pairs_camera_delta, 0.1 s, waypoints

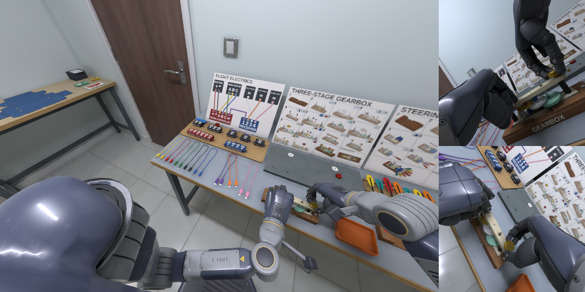R 326 201 499, 0 71 70, -8 -70 71, 17, tips 14 30 124, 23 63 125, 6 62 125, -10 42 56, -22 42 51. L 232 177 535, 35 -3 94, -28 95 14, 0, tips 21 -44 80, 18 -47 124, 6 -43 74, -10 -40 66, -22 -38 60. Base. Camera 574, 0 -71 -70

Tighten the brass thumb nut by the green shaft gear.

R: position x=+1 y=+0 z=+0 rotation rx=-0.2 ry=+28.5 rz=+27.8 grip=-15 thumb thumb_x=+1 thumb_y=+13 thumb_z=-3 index index_x=-1 index_y=-6 index_z=-1 middle middle_x=+0 middle_y=-6 middle_z=-2 ring ring_x=+0 ring_y=+0 ring_z=+0 little little_x=+1 little_y=-1 little_z=+1 | L: position x=-1 y=+4 z=+6 rotation rx=-0.3 ry=-1.2 rz=-0.2 thumb thumb_x=+1 thumb_y=-1 thumb_z=+1 index index_x=+3 index_y=+12 index_z=-5 middle middle_x=+0 middle_y=+0 middle_z=+1 ring ring_x=+0 ring_y=+0 ring_z=+0 little little_x=+0 little_y=+0 little_z=+1 | base forward=+0 left=+0 turn_left=+0.0
